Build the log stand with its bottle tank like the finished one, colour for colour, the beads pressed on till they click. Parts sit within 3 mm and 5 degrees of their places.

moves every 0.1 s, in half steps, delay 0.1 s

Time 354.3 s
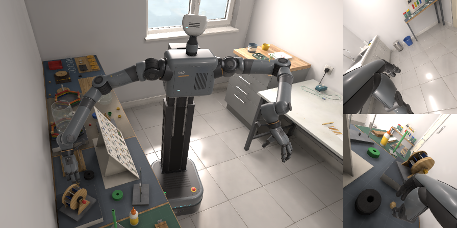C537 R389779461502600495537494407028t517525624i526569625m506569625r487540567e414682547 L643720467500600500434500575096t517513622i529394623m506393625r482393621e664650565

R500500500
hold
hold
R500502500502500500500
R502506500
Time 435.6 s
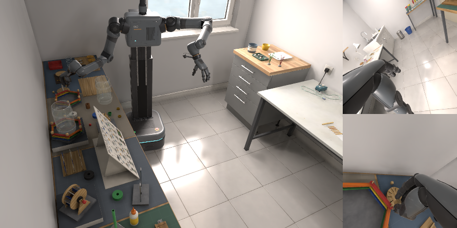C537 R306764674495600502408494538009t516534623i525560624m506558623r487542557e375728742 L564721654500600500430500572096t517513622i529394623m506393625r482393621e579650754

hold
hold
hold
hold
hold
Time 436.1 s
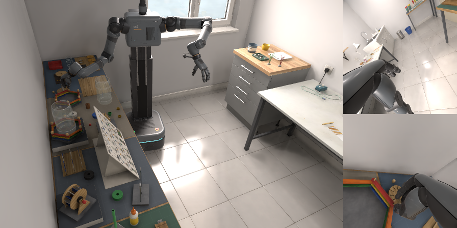C537 R306767674495600502407494538009t516534623i525560624m506558623r487542557e376728742 L564720654500600500430500572096t517513622i529394623m506393625r482393621e579650754

R496502500
R494504500
R494506500
R496510500
R500510500
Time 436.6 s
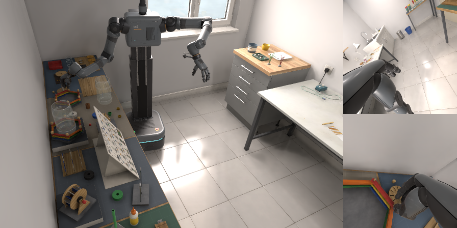C537 R305768674495600502407494538009t516534623i525560624m506558623r487542557e376728742 L564720654500600500430500572096t517513622i529394623m506393625r482393621e579650754

R502510500
R500510500
R500510500
hold
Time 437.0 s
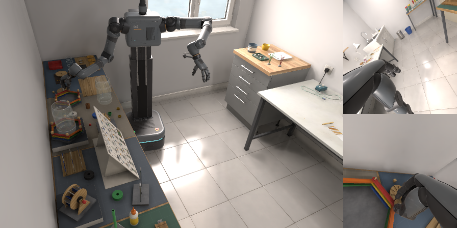C537 R305770674495600502408494538009t516534623i525560624m506558623r487542557e376728741 L564720654500600500430500572096t517513622i529394623m506393625r482393621e579650754

hold
hold
Rt501503499i500497499m500499500
Rt500499500i500499500m500499500
Ri500501500m500501500
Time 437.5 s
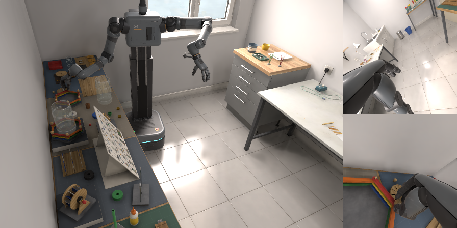C537 R305770674495600502407494538010t516534623i525560624m506558623r487542557e376728742 L564720654500600500430500572096t517513622i529394623m506393625r482393621e579650754

Rt500499500i500502500m500502500
Rt500498500i500502500m500503500
Rt500497500i500503500m500503500
Rm500503500
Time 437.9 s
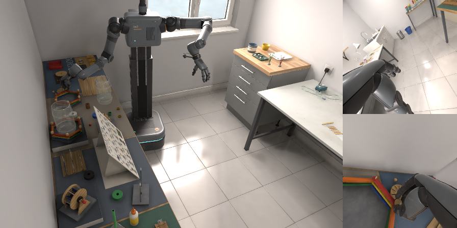C537 R305770674495600502407494538014t516532623i525562625m506561623r487542557e376728742 L564720654500600500430500572096t517513622i529394623m506393625r482393621e579650754

hold
Rt501499500i500501500m500502500r500499504
Rt501499500i500501500m500502501r500499505
Rt501498500i500501500m500502501r500499505
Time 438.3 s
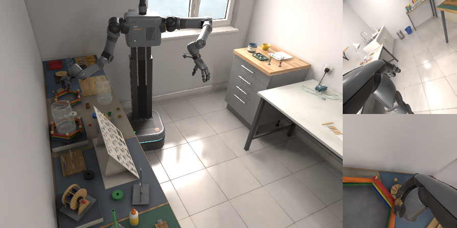C537 R305770674495600502407494537019t516529623i525565625m506564623r487541558e376728741 L564720654500600500430500572096t517513622i529394623m506393625r482393621e579650754

Rr500499506
hold
Rr500500503
hold
